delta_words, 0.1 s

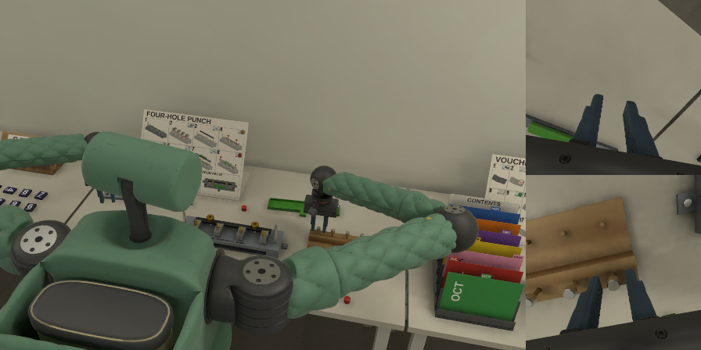R 214 1237 1408, 0 100 0, -98 0 22, 28. L -498 1124 1412, 1 100 0, -99 1 -13, 26. Base. Camera 1296, 1 59 81, 100 -2 0

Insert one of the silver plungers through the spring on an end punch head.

R right 0 tipaway 0 close 28 L right 0 B500500500
